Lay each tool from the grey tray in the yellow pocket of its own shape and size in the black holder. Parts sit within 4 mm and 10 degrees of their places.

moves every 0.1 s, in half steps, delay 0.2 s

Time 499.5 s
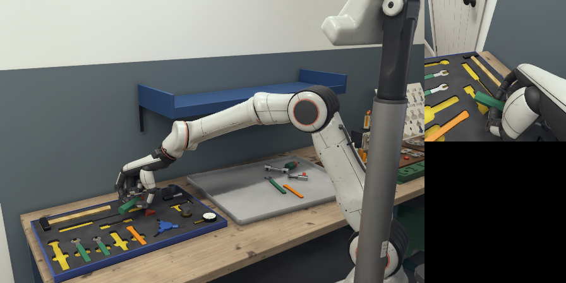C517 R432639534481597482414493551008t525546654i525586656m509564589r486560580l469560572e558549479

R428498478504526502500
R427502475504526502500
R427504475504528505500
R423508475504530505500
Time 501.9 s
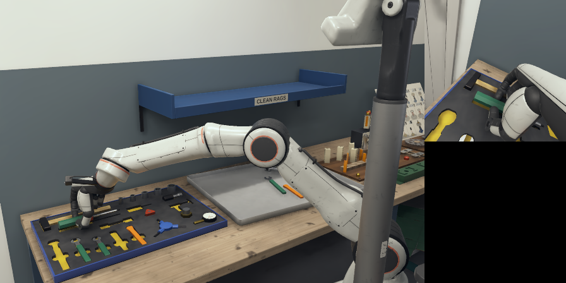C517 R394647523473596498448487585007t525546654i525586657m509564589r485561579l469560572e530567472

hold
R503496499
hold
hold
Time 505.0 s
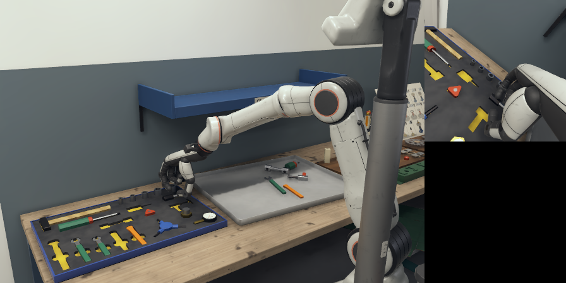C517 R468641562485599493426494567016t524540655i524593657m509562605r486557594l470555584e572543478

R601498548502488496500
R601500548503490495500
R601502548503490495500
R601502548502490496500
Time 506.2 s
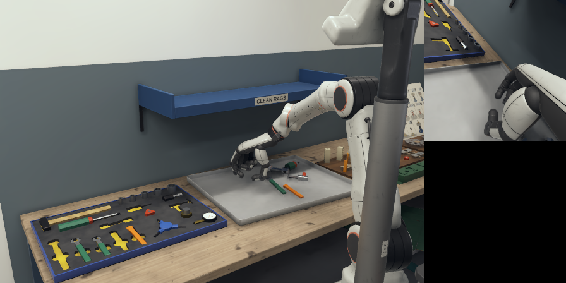C517 R534641595491600496412494547016t524540655i524593657m509562605r486557594l470555584e588545490

R601500548502490496500
R601502548502490496500
R599504547504490497500
R599504547504490497500
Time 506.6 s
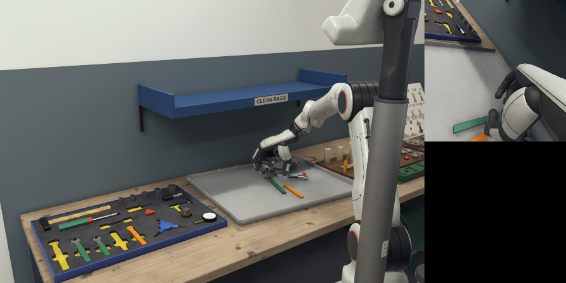C517 R556641606493600497409495540016t524540655i524593657m509562605r486557594l470555584e595550500

R599508547502490496500
R592512544502490496500
R576514535504492497500
R557516525
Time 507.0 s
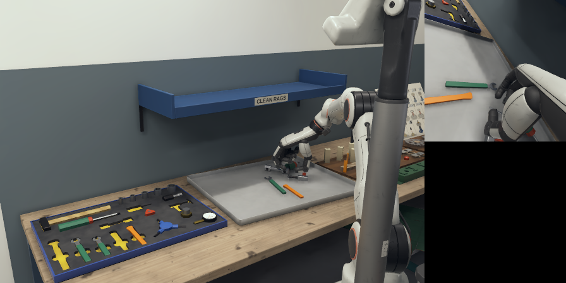C517 R578643617494600499406495532016t524540655i524593657m509562605r486557594l470555584e602558511

R532512512501498498500
R512508504
R502502501
R501500498501500498500
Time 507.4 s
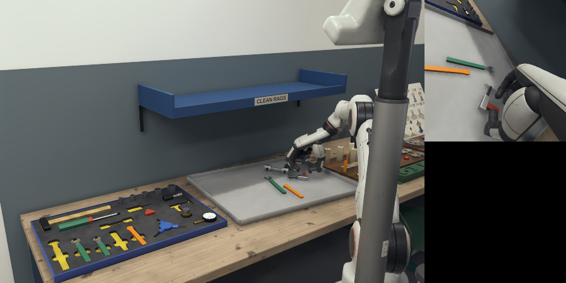C517 R591646623495600500404495529016t524540655i524593657m509562605r486557594l470555584e608566518

R499498497
hold
hold
hold
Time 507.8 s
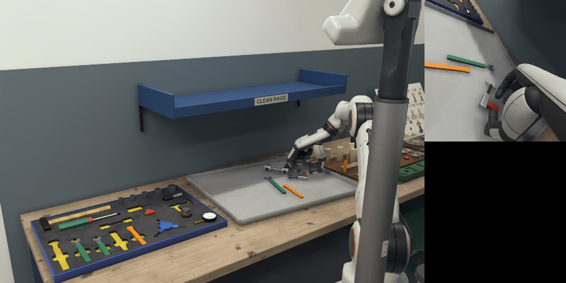C517 R592647623496600501404496528016t524540655i524593657m509562605r486557594l470555584e608567519

R497498496
hold
R496498498
hold
R499498497
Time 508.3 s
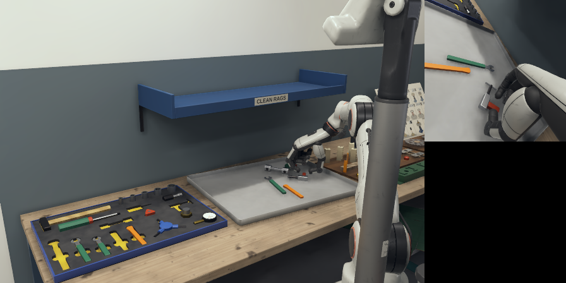C517 R591647623496600500404496528016t524540655i524593657m509562605r486557594l470555584e608566519

hold
R501506498i500499500
R499520497t501505499i501495498m500500498r500500498l500501499
R499526497501498498500t500502500i500497500m499500500r500500499l500501500
R499520497t501503499i501496499m500500499r500500499
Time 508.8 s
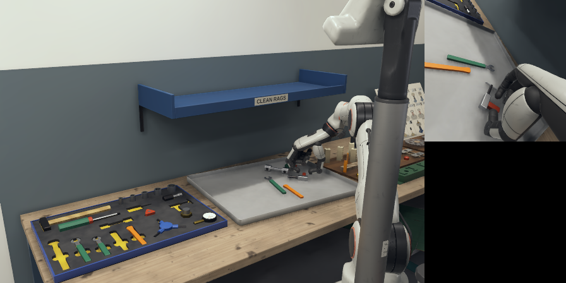C517 R591648623496600501404496528015t524540655i524592657m509562605r486557594l470555584e608566519

R499510497t501508497i502492497m500500496r500501496l501500497
Rt500499500i500499500m500500501r500500501l501499500
Rt500498501i499503501r500500502
R501498498t499496502l500500502
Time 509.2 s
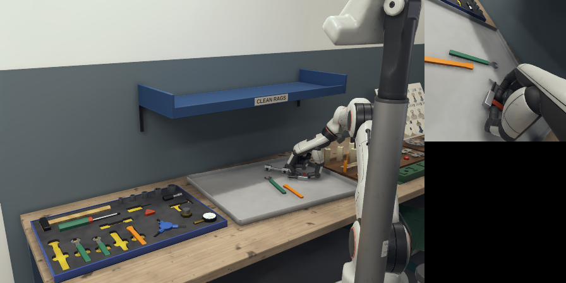C517 R591652623496600501404496527004t525547653i526585654m509561602r486557591l470556582e608567519

hold
hold
Rt500505500i500498500
Rt500507500i500496500
Rt500506500i500495500
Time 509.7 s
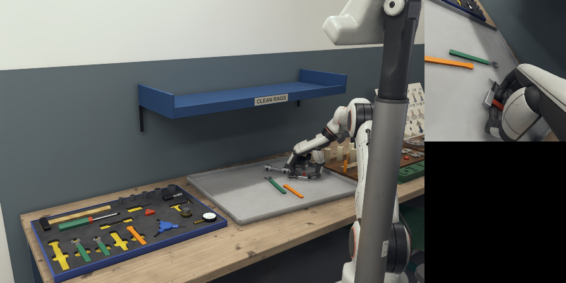C517 R591652623496600501404496527010t524543655i525589656m509561605r486557594l470556585e608567519

Ri500495500
Rt500502500i501495500
Rt500502500i501495500
Rt500498500i500499500
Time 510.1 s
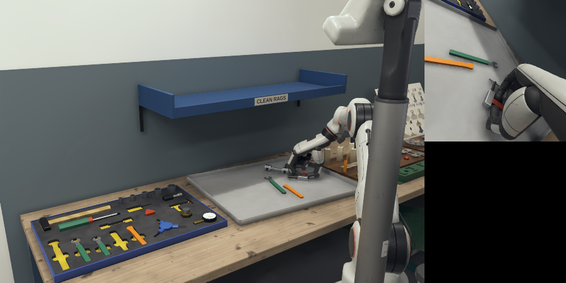C517 R591652623496600501404496527001t524550655i525585657m509561605r486557594l470556585e608567519

Rt500502498i500496498m500501498r500500498l500500498
Rt501507496i501493496m500500496r500500496l501500496
Rt502510495i502491495m500500495r500500496l501501496
R499496497m500500495r500500496l501501496
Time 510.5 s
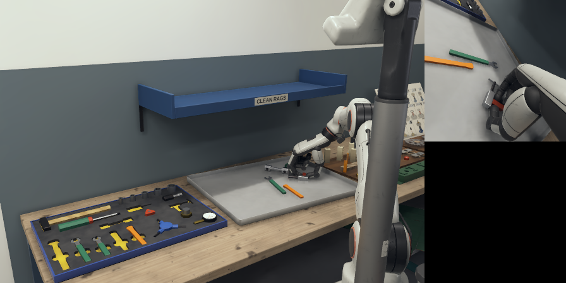C517 R591652623496600501404496527001t524550655i526583657m509561604r486557593l470556584e608567519

R499490497t501511496i501490496m500500495r500500496l501501496
R499482497t501510496m500500496r500501496
R501480498m500500496r500501496l500501497
R501482498i502490495m500500496r500501496l500501497
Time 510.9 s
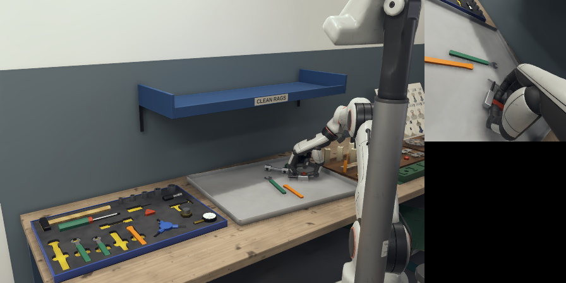C517 R591651623496600501404496527000t524551654i526581656m509562597r486557587l470557578e608567519

R498486499m500500496r500501496l500501497
R498490499m500501496r499501497l500501497
hold
Rm500502498r499502498l500501499
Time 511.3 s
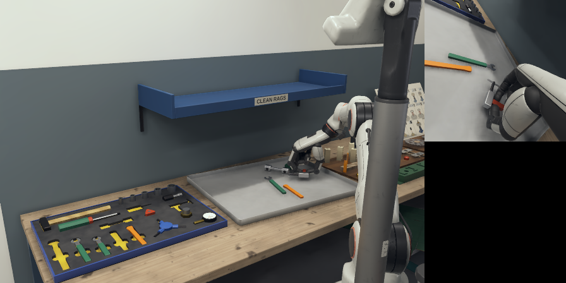C517 R591648623496600501404496527000t524551654i526581657m509562592r486558582l470558574e608566519

hold
hold
R487486491500508500500
R474476482500516500500
R454474471500524500500
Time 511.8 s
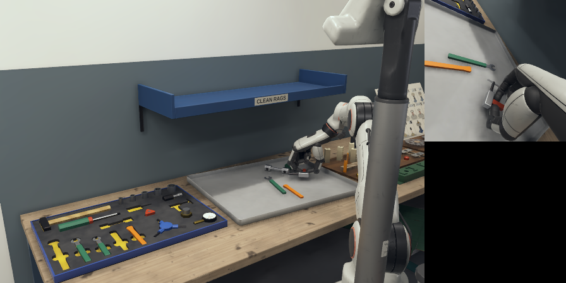C517 R591648623496600501404496527000t524551654i526581657m509564589r485560580l469560572e608566519

R442480465500530500500
R435486459500534500500
R432488458501536498500
R432492458501536498500
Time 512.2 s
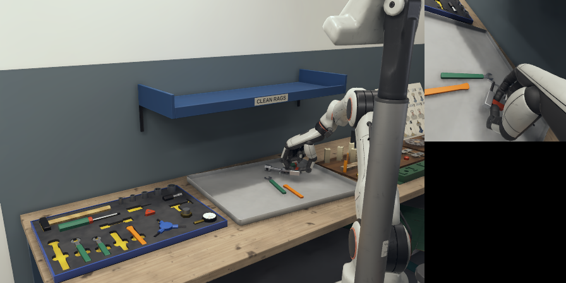C517 R580644617497600501411497546000t524551654i526581657m509564589r485560580l469560572e603556509

R432492458500536500500
R434492459500536500500
R434492459500536500500
R435494461500536500500
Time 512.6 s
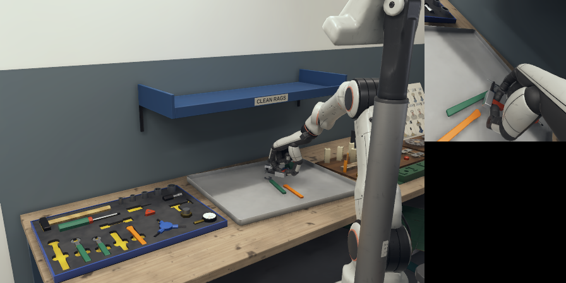C517 R566643608498600501428498569000t524551654i526581657m509564589r485560580l469560572e596546493

R437496460500536500500
R441496462500532500500
R447494468500528500500
R450496470500526500500
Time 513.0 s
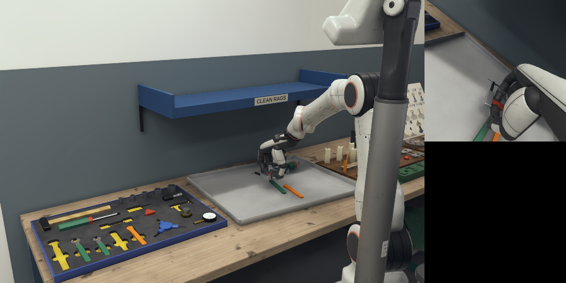C517 R554643601498600501446499584000t524551654i526581657m509564589r485560580l469560572e591541480

R452496470500526500500
R454496471500526500500
R454496471500526500500
R454498471500526500500
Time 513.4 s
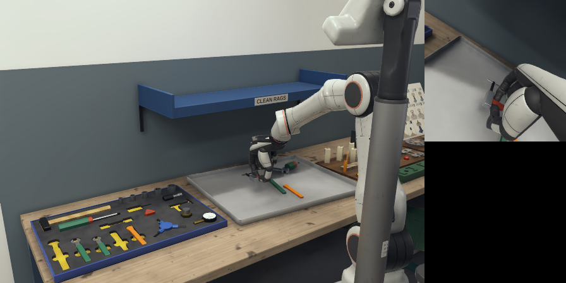C517 R541642593499600501467499595000t524551654i526581657m509564589r485560580l469560572e589539473

R452498470500526500500
R447498468502530501500
R441498462502534501500
R435498459500536500500
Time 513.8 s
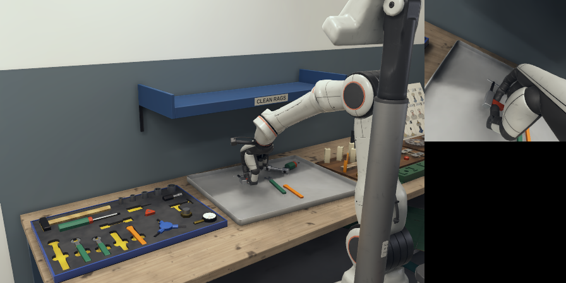C517 R532642588499600501484499599000t524551654i526581657m509564589r485560580l469560572e587539470

R435496461500536500500
R435498461500538500500
R434500459500538500500
R434502459500536500500t503510496r500501499
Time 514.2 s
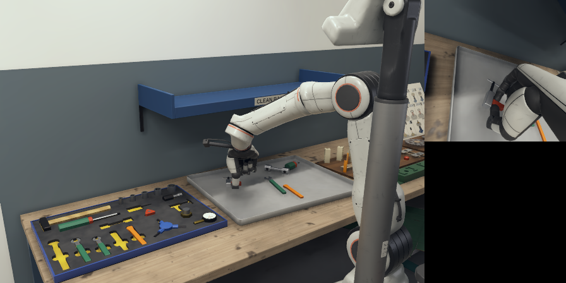C517 R517642579500600503514497599000t524551654i526581657m509564589r485560580l469560572e581539470

R435500459500536500500
R434500459500538500500
R435502459498536499500
R435502459498536499500
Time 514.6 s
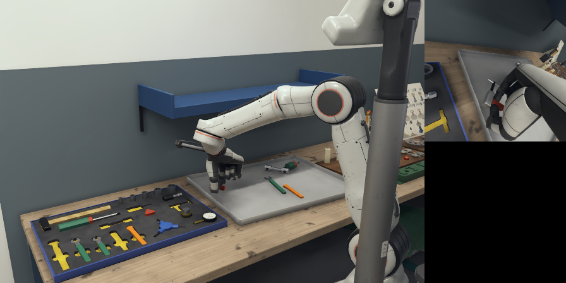C517 R502642570501600505542495591000t525551654i526581657m509564589r486561579l469560572e571543474

R434502459497538501500
R434502459497536501500
R435504459498536499500
R437506460498536499500
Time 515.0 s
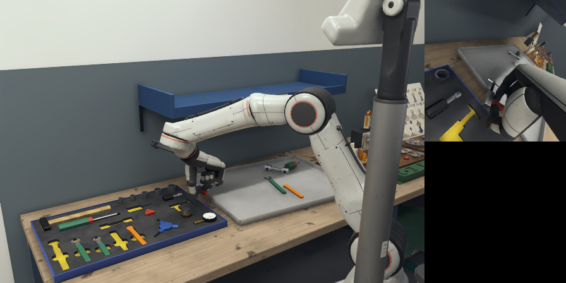C517 R490642562502600505563494578000t525551654i526581657m509564589r486561579l469560572e556550478

R437512460497536501500
R446514465497530501500
R459518474497522501500
R476516485497514501500
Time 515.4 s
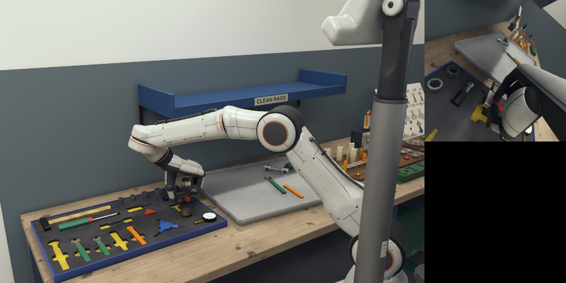C517 R475643554504600505581494558000t525551654i526581657m509564589r486561579l469560572e540562481

R490512493497508501500
R497506496
hold
R503498499
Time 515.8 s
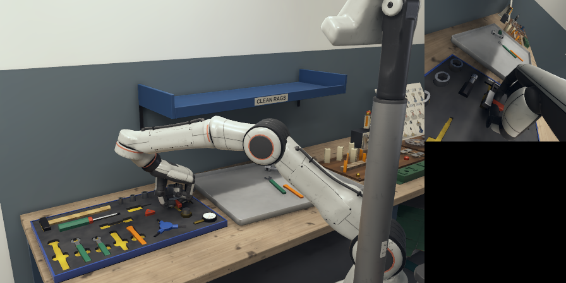C517 R469647550505600504588494547000t525551654i526581657m509564589r486561579l469560572e532570483

hold
hold
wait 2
R504498500
R506498501
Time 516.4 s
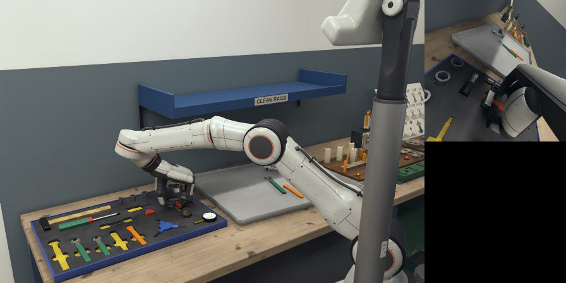C517 R469647550505600504588494548000t525551654i526581657m509564589r486561579l469560572e532570483

hold
R503496499
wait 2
R503500499499496502500
R503502499498492504500
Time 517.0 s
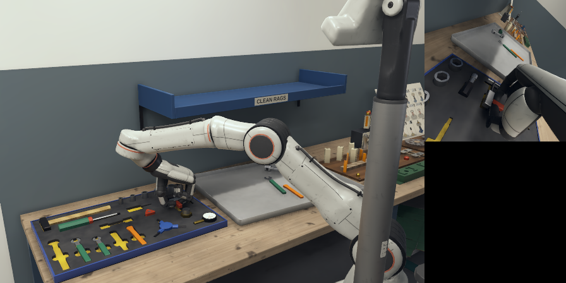C517 R469647550505600504588494548000t525551654i526581657m509564589r486561579l469560572e532570483

R503502499
R503502499
hold
R503500499
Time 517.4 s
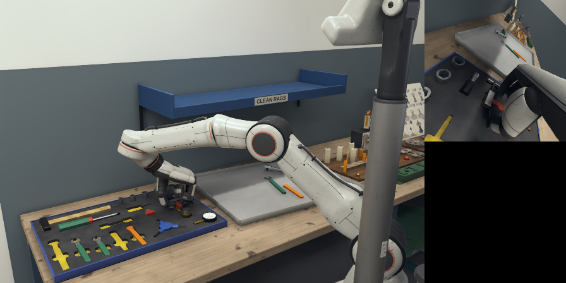C517 R469648550503600503586496551000t525551654i526581657m509564589r486561579l469560572e534568483

hold
hold
Rt502509496
Rt501505498i501495497
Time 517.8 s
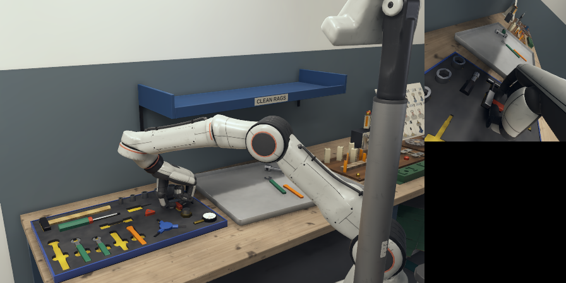C517 R469648550503600503586496551000t525551654i526581657m509564589r486561579l469560572e534568483

Rt500499500i500500501
Ri500501500
R501498498502498501500t500498500i500502500
Rt500498500i500502499
R503496499500500500500t500497499i499503499
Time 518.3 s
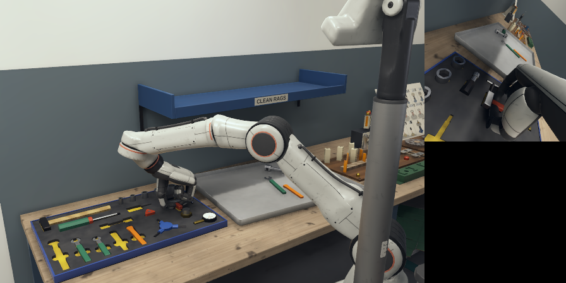C517 R469649550503600503586496551002t525550655i526582658m509564589r486561579l469560572e534568483

R503494499t500492500i499509500m500498507r500497504l500500503
R504492500t499487501i498513500m500497510r500497509l501497507
R513482509500496500500t499489502m500498511r500499506l502495506
R527474521500488500500t499495501m500500508r500500503l501498506
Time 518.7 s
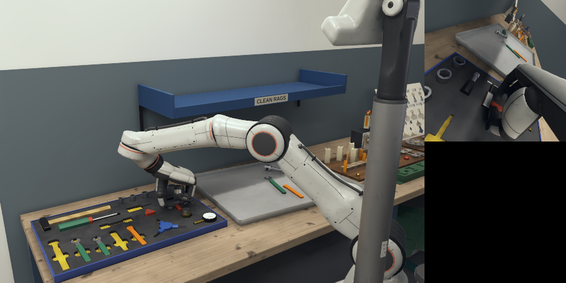C517 R469648550503600503586496551008t525545654i525587656m509563591r486560581l469560573e534568483

R550472542500478500500t500499500m500501505r500500503l500501504
R570476557500470500500t500500499m500501503l500501504
R580480567500466500500r500500503
R584486569502464501500m500500501r500500503
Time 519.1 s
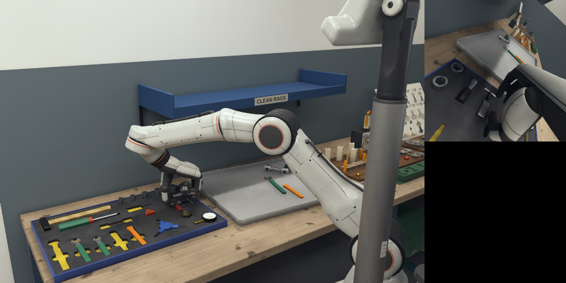C517 R475644555503600503581496559023t523535655i524597657m509561603r486558588l469556581e540562483

R584492569503464499500r500500503l501499501
R584492569503464499500m500500501
R584492569503464499500r500499502
R585492570503464499500
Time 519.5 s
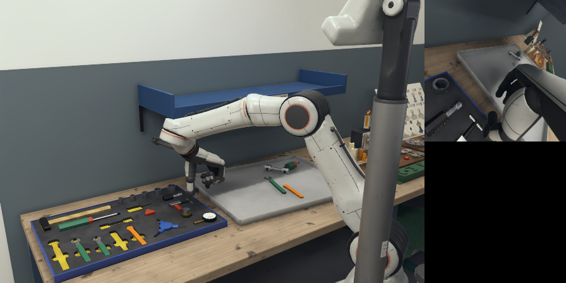C517 R492642570502600504562496578023t524535655i524598657m509562605r486558592l470556584e556551481

R585494570504464500500
R585494570504466500500
R585494570504466500500
R585494570503464499500
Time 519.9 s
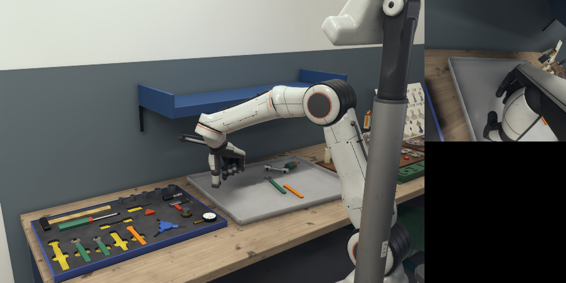C517 R507641584502600504542496591023t524535655i524598657m509562606r486557594l470555585e569545480

R585494570504464500500
R584496569504464502500
R578496563504468502500
R570494559504472500500
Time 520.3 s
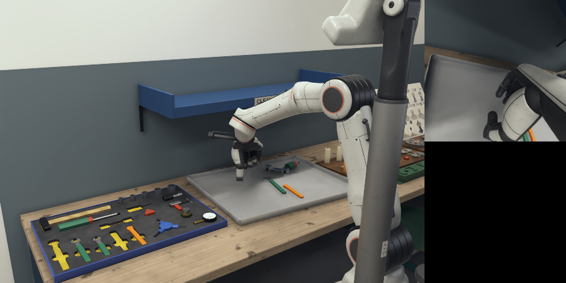C517 R527640601500600505512495599023t524535655i524598657m509562606r486557594l470555585e579543481

R564494554504474500500
R560496549504476502500
R557498546504476502500
R557496546504476500500
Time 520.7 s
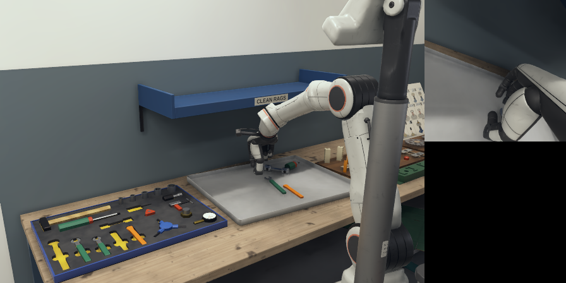C517 R542640614499600506489494599023t524535655i524598657m509562606r486557594l470555585e584543485

R557498546502478501500
R556498545504478502500
R559498547504474502500
R567500553504472502500
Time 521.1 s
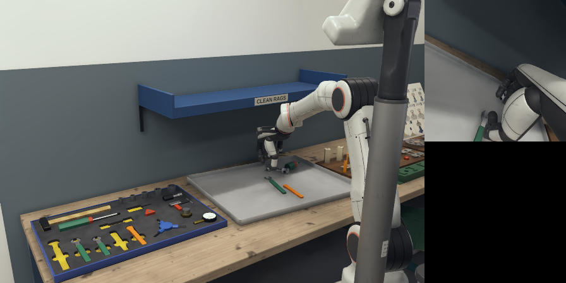C517 R554640624497600507471493595023t524535655i524598657m509562606r486557594l470555585e588546493

R573502559504470502500
R578506561505466503500
R577508560504466505500
R564514550503474504500
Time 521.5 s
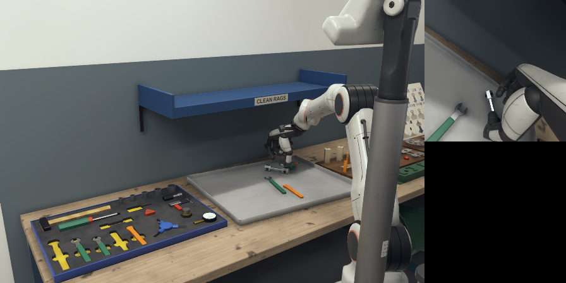C517 R567640636495600508452490587023t524535655i524598657m509562606r486557594l470555585e594553504

R547518536504482502500
R525514517504490502500
R511510506502496501500
hold
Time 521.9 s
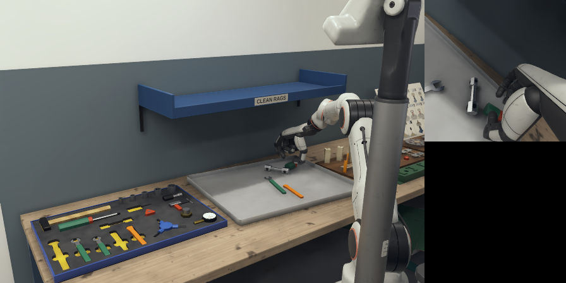C517 R581643647491599509435487575023t524535655i524598657m509562606r486557594l470555585e602565518

hold
hold
R498498499
hold
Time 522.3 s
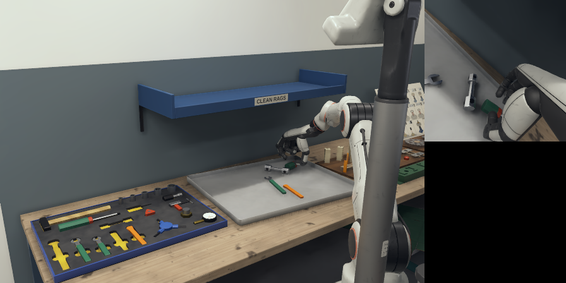C517 R582644648490599509434487574023t524535655i524598657m509562606r486557594l470555585e603567520

R499504497
R499516497
R499524497
R499522497
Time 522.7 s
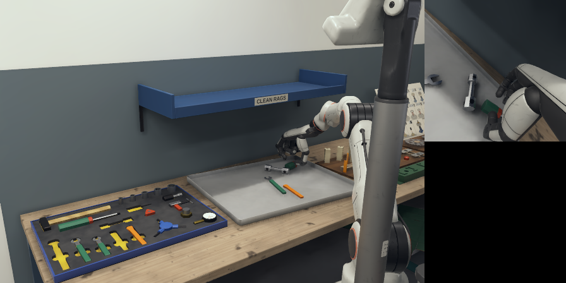C517 R582645648490599509434487574023t524535655i524598657m509562606r486557594l470555585e603567520

R498514499
R499510497501502498500
R499506497
hold
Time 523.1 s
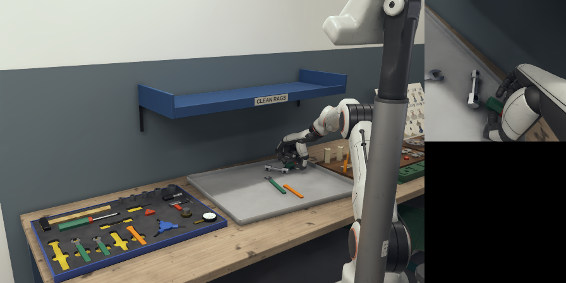C517 R582650648490599509434487574023t524535655i524598657m509562606r486557594l470555585e603568521

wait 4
R497496496
hold
hold
hold
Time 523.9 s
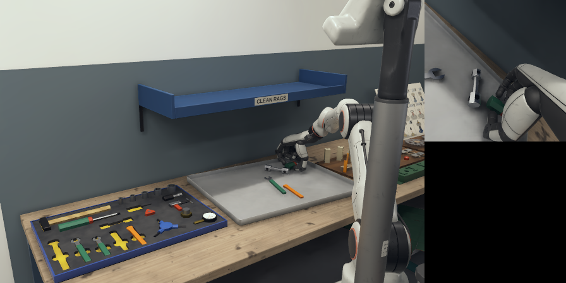C517 R582651648491599509435487575023t524535655i524598657m509562606r486557594l470555585e602567520

Rt500503500i500497500
Rt501506500i501495500
Ri501495500
Ri500495500
Ri500495500
